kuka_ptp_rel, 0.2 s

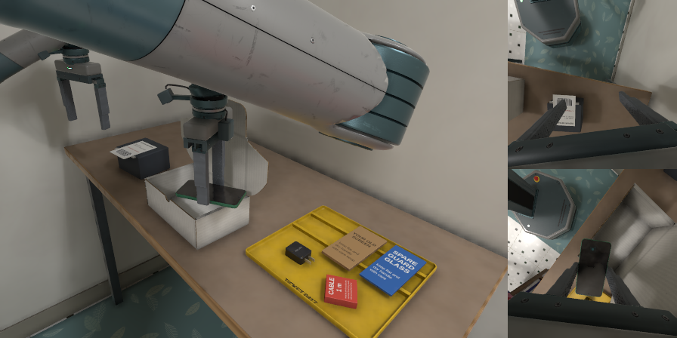R joints 62 38 -81 107 -113 88 -33, 546 -182 134, 0 0 -100, 99 17 0, 67. L joints 41 26 -24 87 38 -115 22, 651 313 164, 0 0 -100, 0 100 0, 128. Torso joints 843. Base. Camera 33 -536 502, 80 40 -46, 46 -89 4

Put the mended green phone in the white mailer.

R: PTP_REL {A1 -0.50, A2 -4.36, A3 0.94, A4 -2.67, A5 -1.04, A6 1.09, A7 9.29}
R: GRIP(57.1)
